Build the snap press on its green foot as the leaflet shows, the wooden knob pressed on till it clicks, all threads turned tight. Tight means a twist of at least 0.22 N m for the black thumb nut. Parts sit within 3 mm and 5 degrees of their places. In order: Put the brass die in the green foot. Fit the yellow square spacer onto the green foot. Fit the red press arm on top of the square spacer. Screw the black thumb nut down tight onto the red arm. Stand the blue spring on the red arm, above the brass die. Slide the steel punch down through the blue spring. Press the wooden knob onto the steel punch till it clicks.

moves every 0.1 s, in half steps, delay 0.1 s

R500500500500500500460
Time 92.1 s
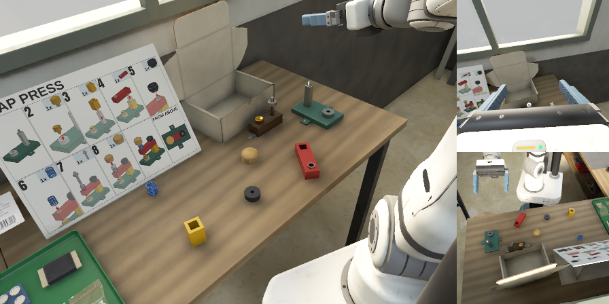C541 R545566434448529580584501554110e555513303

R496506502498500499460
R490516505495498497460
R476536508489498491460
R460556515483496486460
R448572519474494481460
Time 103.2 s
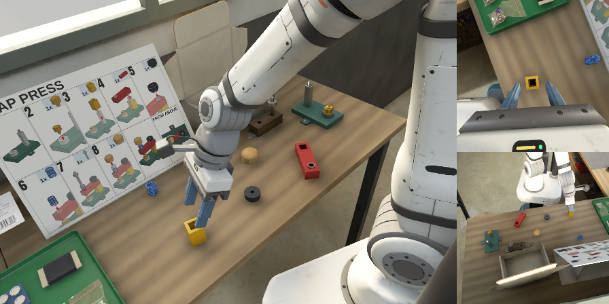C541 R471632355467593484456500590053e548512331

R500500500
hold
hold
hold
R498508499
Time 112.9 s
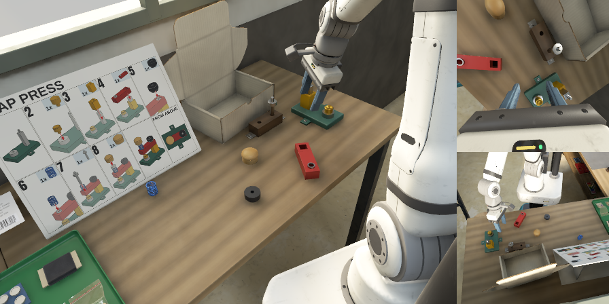C541 R542625439485597519467477591054e558515352

R492514450510432478500
R491516451510432478500
R492518450508432479500
R490518449508432479500
R490518446510434478500
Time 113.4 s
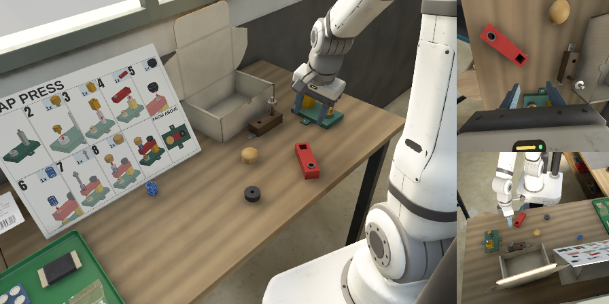C541 R540630426492598521414483549054e557513342

R488520448510434478500
R489522450508440479500
R492522457506448483500
R493518467503462488500
R495512478503476492500
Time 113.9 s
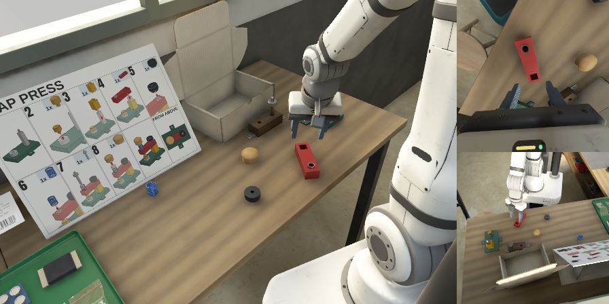C541 R537635414498597525400498499054e557512335

R498506489502488497500
hold
hold
hold
R500510500
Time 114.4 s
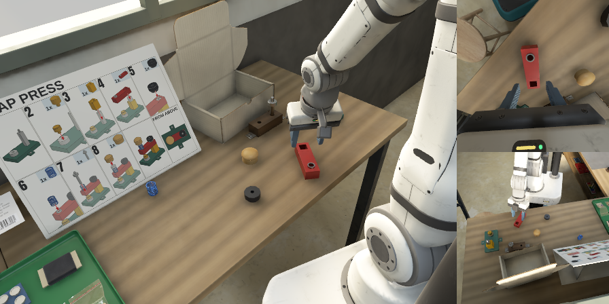C541 R537636411498596526400500491054e557512335

R500522500
R499542502
R499554502
R500550500
R501534498500498500500
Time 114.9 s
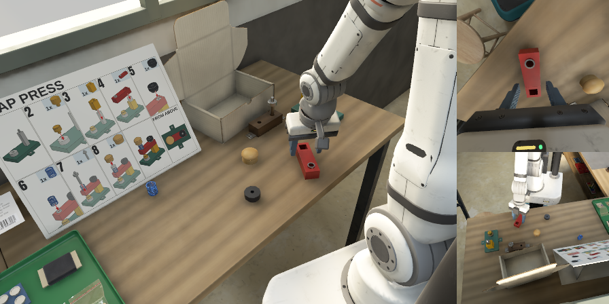C541 R537646412498597526400500491054e554513344

R501516498
hold
hold
R500498500500500500468
hold
hold
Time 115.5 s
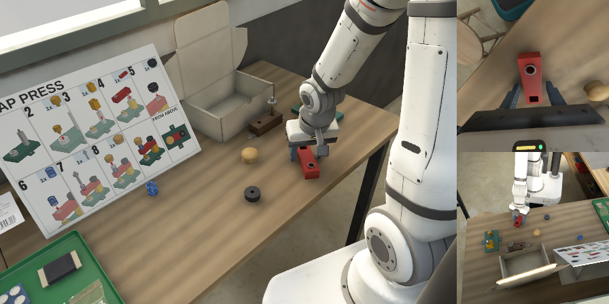C541 R537648412498597526401500490053e553514346

hold
hold
hold
hold
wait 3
R500490500
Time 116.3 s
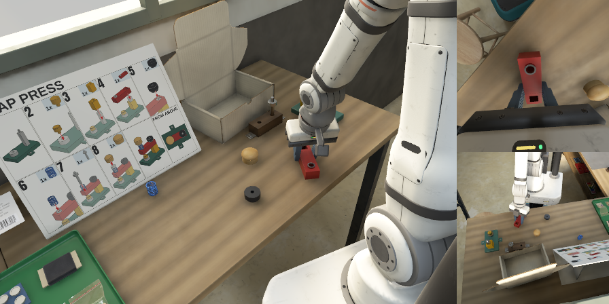C541 R537648412498597526401500490034e553514346

R501476503
R504450509500492500500
R506430520500484500500
R513416544500476500500
R517416566500472500500
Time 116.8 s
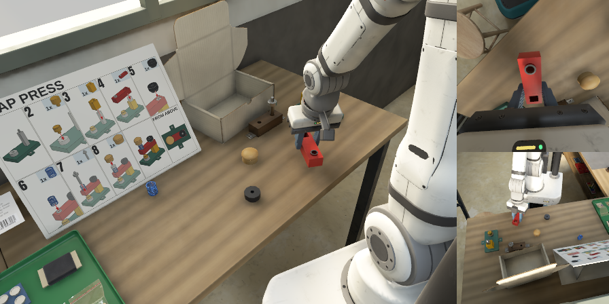C541 R538637414496597526401500483034e556512339

R523424583500468500500
R525436592500466500500
R527448598500466500500
R530456602501466498500
R530466605501466498500
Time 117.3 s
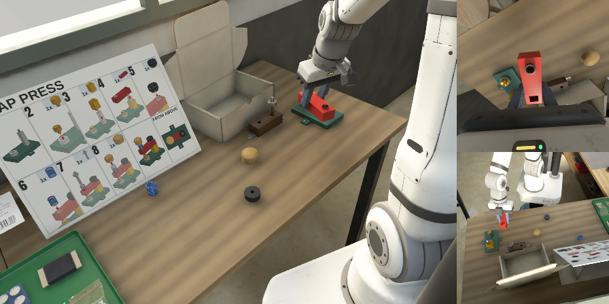C541 R544621436488597523410499456034e558513343

R530476605501466498500
R529490597500472500500
R525500583502478501500
R518506557502486501500
R511508535501492498500
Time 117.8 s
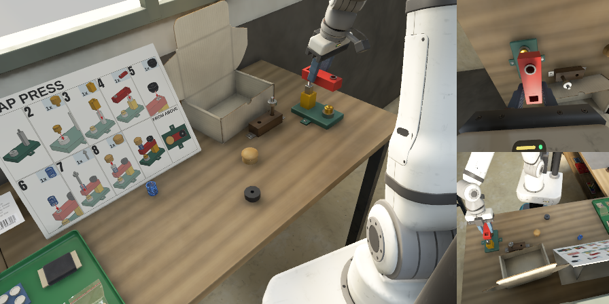C541 R551618461483597519424499435034e561520365

R505506515501496498500
hold
hold
hold
hold
R498506499
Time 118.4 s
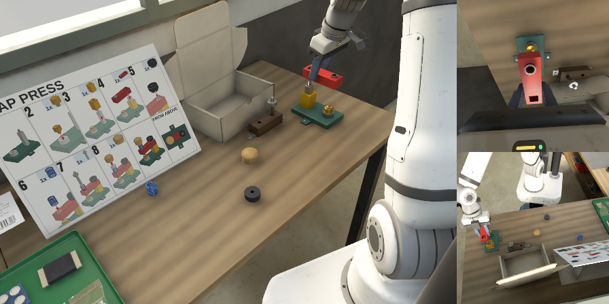C541 R551619463483597520425500434034e561521367

R498516499500498500500
R498528499
R501532498
R501532498
R501526498
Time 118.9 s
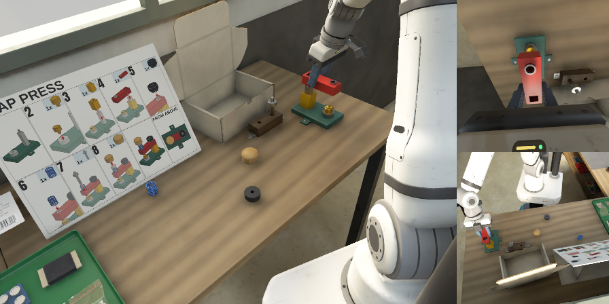C541 R551625463483597519426500433034e561522369

R500526500
R501530498498500499500
R501528498
R501520498
hold
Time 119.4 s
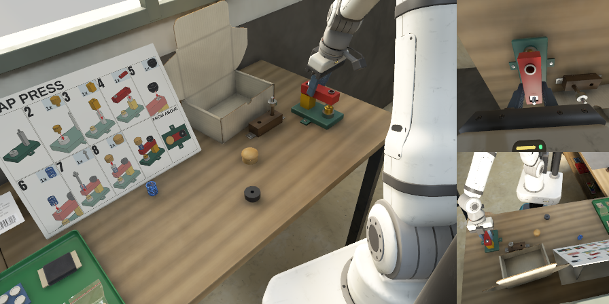C541 R551632463483597519426500433034e561524373

hold
R501502498498500499510
R501500498498500499514
hold
R501500498500500500500
R498498499
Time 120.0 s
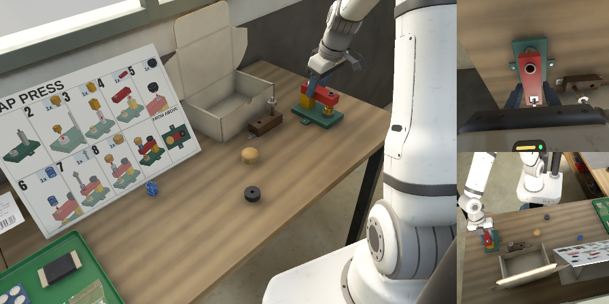C541 R551632463483597519426500433048e561524373

hold
hold
hold
R500490500
R500478500
R501460498
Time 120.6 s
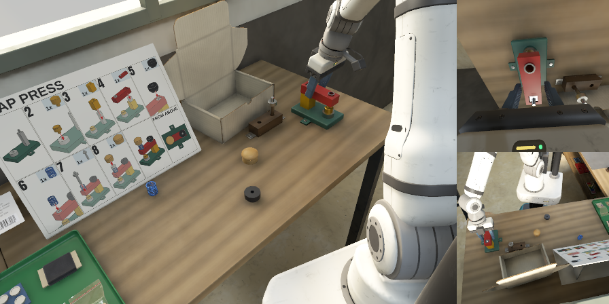C541 R551631463483597519426500433048e561523372

R499450494500496500508
R487458480501488498500
R474474459500480496500
R458490433499468494500
R448498414498458492500
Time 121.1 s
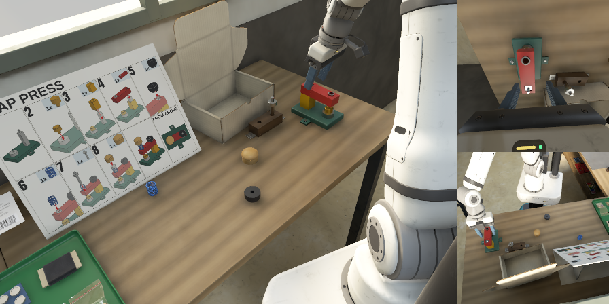C541 R548622457483597518432501426056e559519364

R443506404499450490500
R441510403499446490500
R442514401499442490500
R442516401499440490500
R442518401499440490500
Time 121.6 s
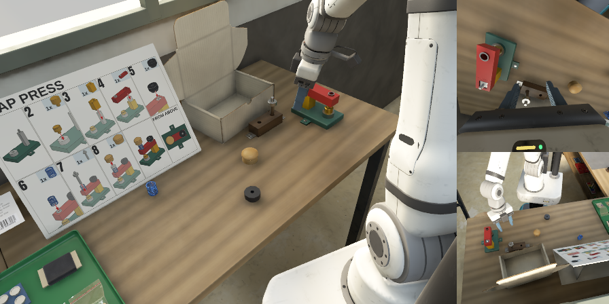C541 R535624436485598511467505406056e556515352

R441518403499440490500
R443520404498438489500
R443522404498440489500
R443524404498442489500
R443524404498442492500
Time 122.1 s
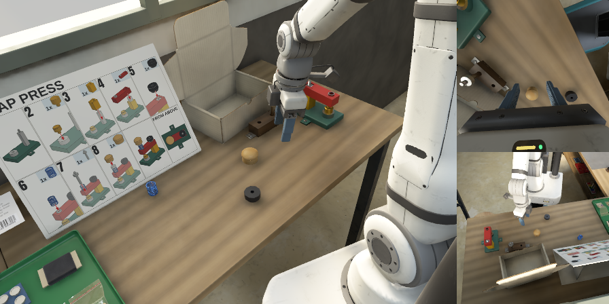C541 R520629411491600504520505402056e553513341

R444526405498444492500
R447528409498448492500
R450528418500456493500
R456524432499464494500
R469518452498476496500
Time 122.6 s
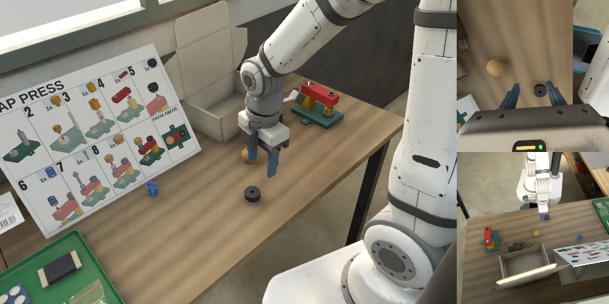C541 R507635388498600501562502421056e550512336

R482514469498486499500
R493508486
hold
R499498502500500500500
hold
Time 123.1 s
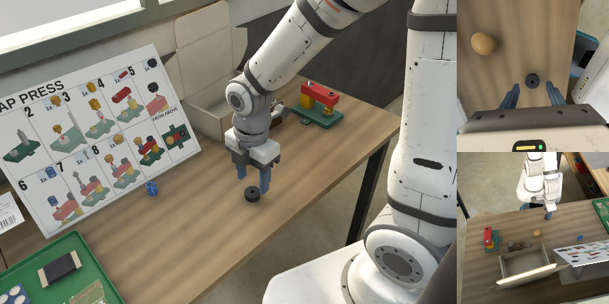C541 R502638381500600500571500430056e548512335

R500500500
hold
R500500500
R498504499
R498512499
R498526499
R498542499
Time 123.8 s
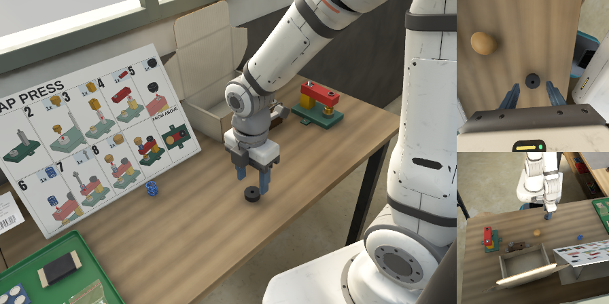C541 R502640381500600500571500430056e547513337

R497546498
R499538497
R500520500
R500508500
hold
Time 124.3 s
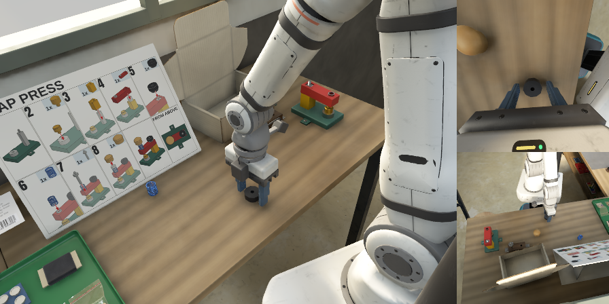C541 R502648381500600500571500430056e541514342

hold
R500500500500500500468
hold
hold
hold
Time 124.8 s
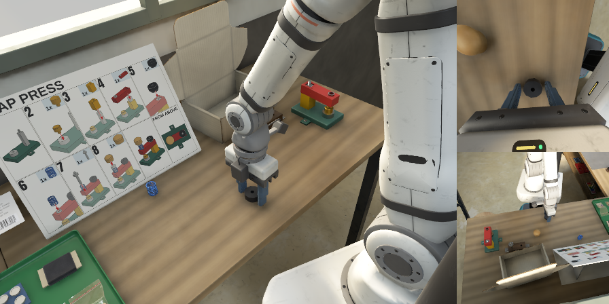C541 R502649381500600500571500430045e541515342

hold
hold
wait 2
R500486500
R503472502500498500500
R509450515500494500500
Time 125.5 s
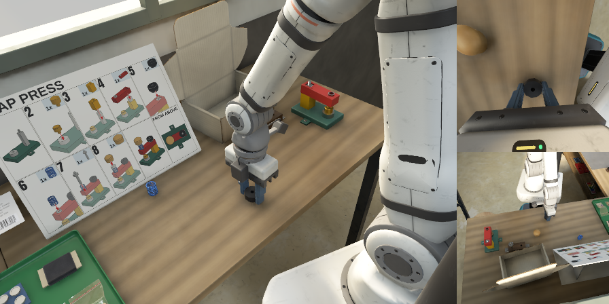C541 R501648381500600500571500430036e542514342

R517438532500490500500
R531432560500486500500
R542438579500482500500
R550448593500480500500
R554458598501480498500
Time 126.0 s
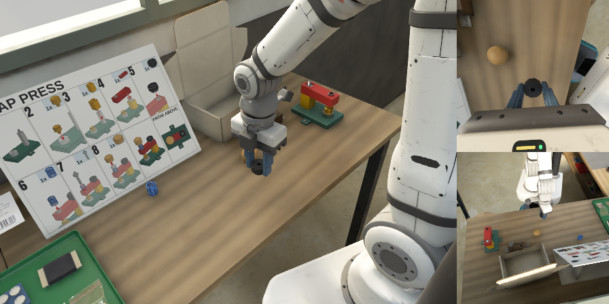C541 R507634391499600500578500437036e550512337

R554464601501478498500
R555470604501478498500
R556474605501476498500
R556478605501476498500
R556480605501476498500
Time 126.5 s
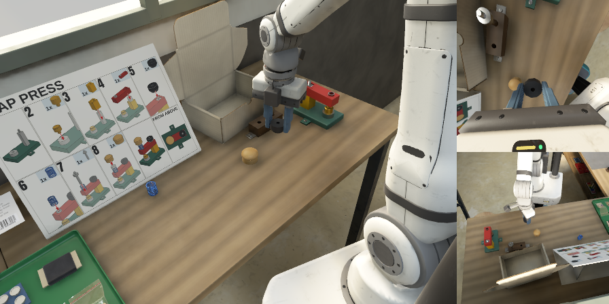C541 R521625416500600499588500452036e551514345

R556482605500478500500
R556484605500478500500
R556486605503478499500
R555488607503480499500
R555490604501480498500
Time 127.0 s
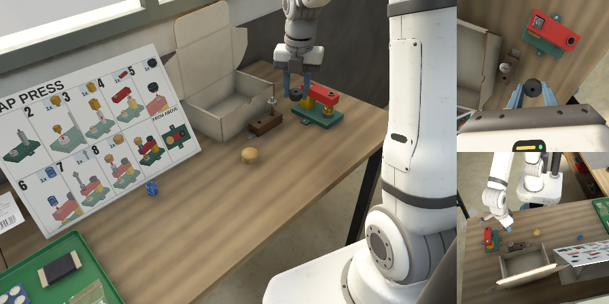C541 R536620445500600500596500473036e553520365

R551492594500482500500
R544494580500486500500
R532496558502492501500
R520498539503494499500
R510500518
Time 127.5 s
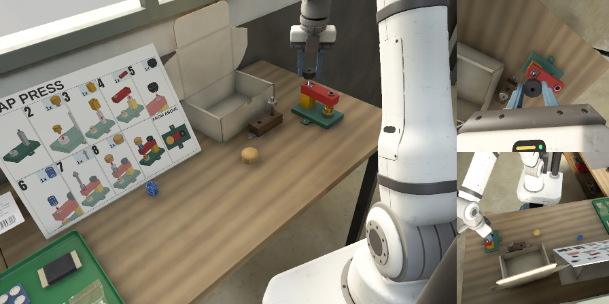C541 R547618465499600499599500484036e555527378

hold
hold
hold
R500510500
R500522500
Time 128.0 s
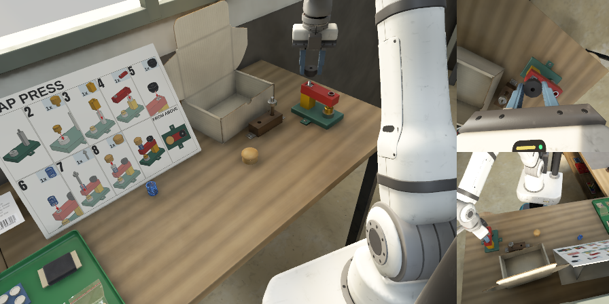C541 R548619466500600500599500485036e555528379

R500530500
R501528498
R501524498
R500522500
R500514500
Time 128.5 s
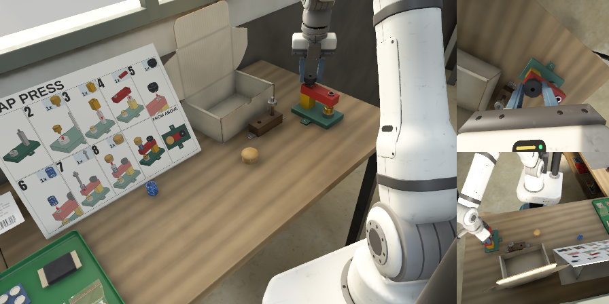C541 R548625466500600500599500485036e555529381

hold
hold
R500508500500544500500
R500508500500586500500
R502508501498612499500
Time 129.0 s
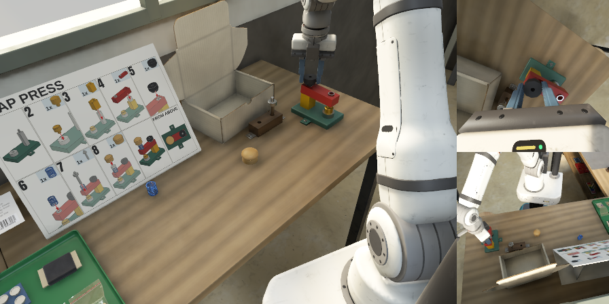C541 R548625466500600500591500459036e555529381

R502508501498614499500
R502508501500614500500
R502508501500614500500
R502508501499614502500
R502508501499616502500
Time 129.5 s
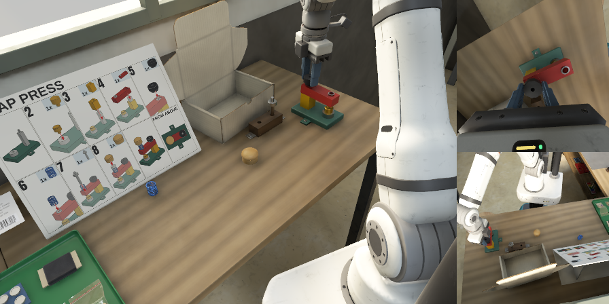C541 R548625466500600500518500402036e555529381

R503508499500616500500
R503508499500614500500
R503508499500614500500
R501508498499614502500
R501508498499616502500
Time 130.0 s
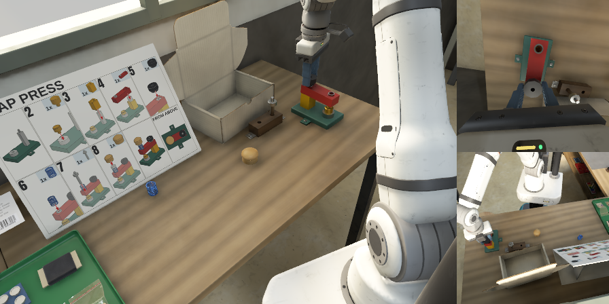C541 R548625467500600500436500424036e555529381

R501508498500616500500
R501508498497614501500
R501508498497614501500
R499508497499614502500
R499508497499614502500
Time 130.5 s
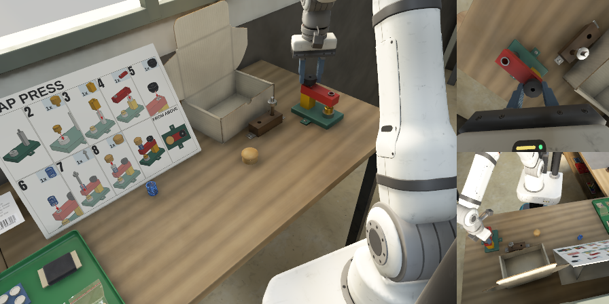C541 R548625467500600500401500511036e555529381

R499508497499614502500
R499508497499616502500
R499508497499616502500
R498508499499614502500
R498508499499614502500
